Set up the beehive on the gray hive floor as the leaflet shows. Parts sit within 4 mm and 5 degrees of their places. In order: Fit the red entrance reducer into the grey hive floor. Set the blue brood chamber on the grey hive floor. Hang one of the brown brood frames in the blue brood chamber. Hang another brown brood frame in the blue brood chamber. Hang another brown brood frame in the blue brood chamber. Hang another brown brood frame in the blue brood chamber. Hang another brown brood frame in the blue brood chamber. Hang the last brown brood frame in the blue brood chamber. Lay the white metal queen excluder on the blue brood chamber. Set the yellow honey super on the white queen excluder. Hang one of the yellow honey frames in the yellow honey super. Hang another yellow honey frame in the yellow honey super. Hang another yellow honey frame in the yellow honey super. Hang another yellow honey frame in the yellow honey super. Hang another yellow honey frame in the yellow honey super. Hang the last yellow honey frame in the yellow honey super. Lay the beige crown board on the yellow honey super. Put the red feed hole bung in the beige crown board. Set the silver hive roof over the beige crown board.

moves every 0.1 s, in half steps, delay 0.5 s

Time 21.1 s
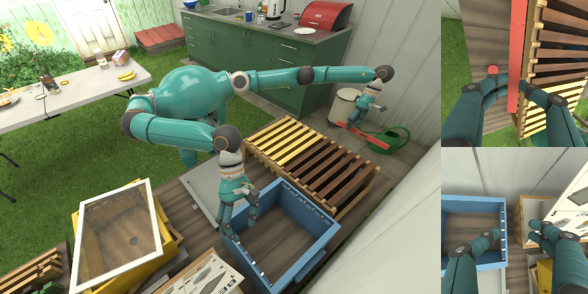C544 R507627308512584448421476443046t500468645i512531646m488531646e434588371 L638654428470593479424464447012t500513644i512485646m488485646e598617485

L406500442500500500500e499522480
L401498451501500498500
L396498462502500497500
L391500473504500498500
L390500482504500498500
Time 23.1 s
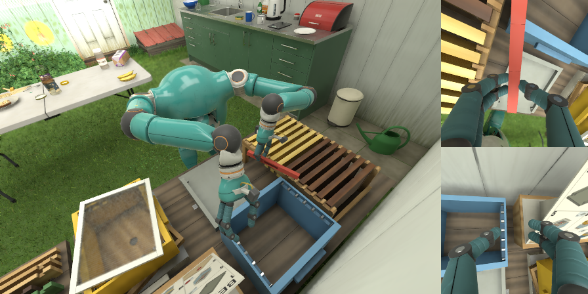C544 R507627308512584448421476443046t500468645i512531646m488531646e434588371 L528654391489599490449486415012t500513644i512485646m488485646e586621444

L460510502503484499500e482490476
L421520507508468498500e460484449
L406530512508464498500e448492441
L410538519507462497500e446510444
L415546527506462499500
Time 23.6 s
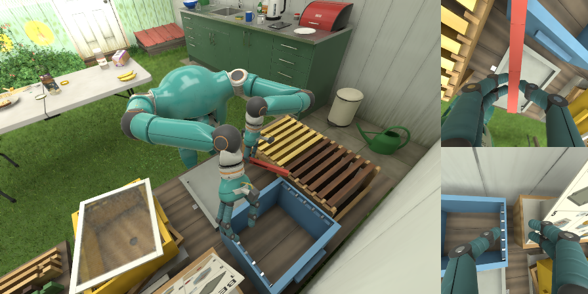C544 R507627309512584448421476443046t500468645i512531646m488531646e434588371 L521655391490599491457488411012t500513644i512485646m488485646e583621439

L417554531506462499500
L417556534504462498500
L419558535504460498500
L419558535504460498500
L419558535504462498500
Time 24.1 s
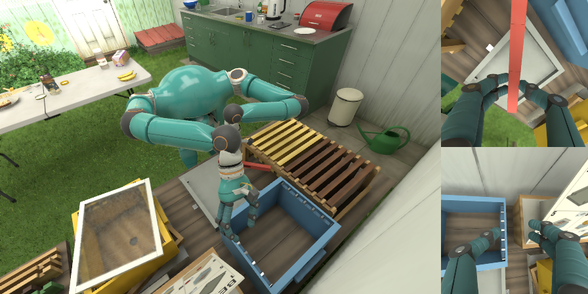C544 R507627308512584448421476443046t500468645i512531646m488531646e434588371 L499664395494600494488494401012t500513644i512485646m488485646e569622424

L419556535504462498500
L419558535503460499500
L419558535503460499500
L423554533503464499500
L437544525503470499500
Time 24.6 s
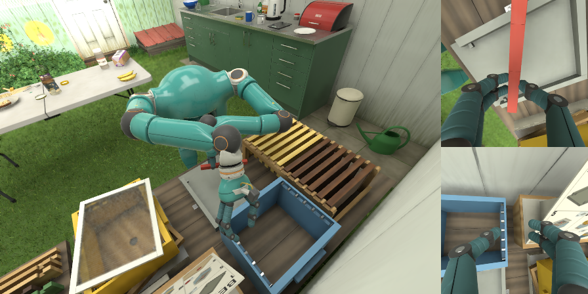C544 R507627308512584448421476443046t500468645i512531646m488531646e434587371 L476679404498600496523497403012t500513644i512485646m488485646e550631414

L454532518503478499500
L476516511
L492506504500496500500
L499502502
hold
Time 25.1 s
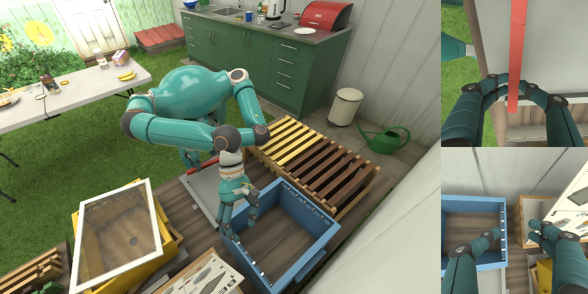C544 R507627308512584448421476443046t500468645i512531646m488531646e434587371 L456694412500600499554499416012t500513644i512485646m488485646e529642410

hold
hold
L500502500507498493500
L501506498512498486500e477480492
L499516497508500488500e481472489
L499524497503500495500e492486494
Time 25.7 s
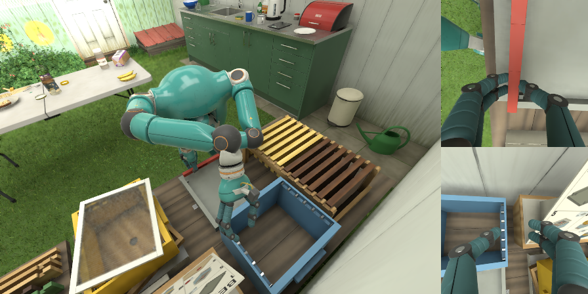C544 R507627308512584448421476443046t500468645i512531646m488531646e434587371 L452696414501600499558499419012t500513644i512485646m488485646e526644410

L497522498
L493514496499500502500
L498510496496500507500
L503510499492500512500t500473485i500526487
L506508499492500512500
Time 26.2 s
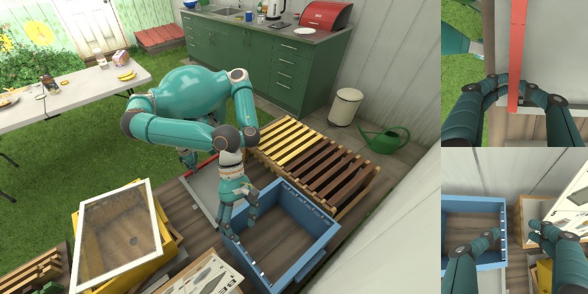C544 R507627308512584448421476443046t500468645i512531646m488531646e434588371 L453699414508600505559500419012t500513644i512485646m488485646e522641409

L507508497496500507500
L504510498
L503512499t500479490i500520491m500519492
Lt500493497i500507498m500507498
Lt500501500i500499500m500499500
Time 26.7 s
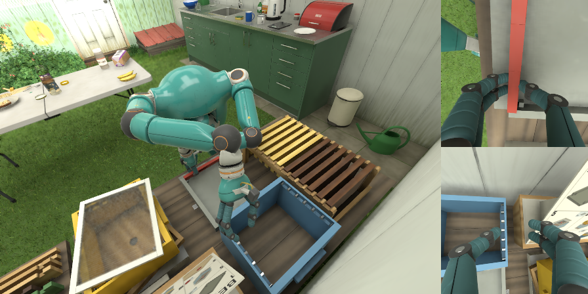C544 R507627308512584448421476443046t500468645i512531646m488531646e434588371 L453703413501600501559500419012t500514644i512485646m488485646e526643410

Lt500502500i500498500m500498500
Lt500502500i500497500m500497500
L500502500t500503500i500496500m500496500
Lt500507500i500493500m500494500
hold
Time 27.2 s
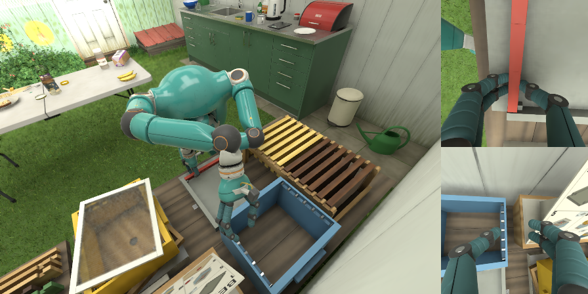C544 R507627308512584448421476443046t500468645i512531646m488531646e434588371 L453704413500600500559500419014t500515644i512485646m488484646e527644410

Lt500505501
Lt500503501
hold
hold
L501472498
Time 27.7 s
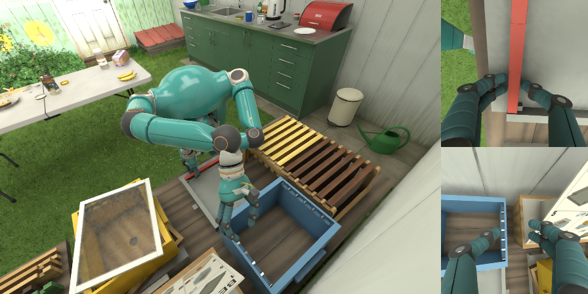C544 R507627308512584448421476443046t500468645i512531646m488531646e434588371 L453705413501600500559500419027t500522645i512478646m488478646e527644410

L507444497500502500500t500505500i500496500m500495500
L525434488501510498500t500507500i500493500m500492500
L544438477505518496500
L567446465508526496500
L580454460511534495500
L588458455511536495500t500501500
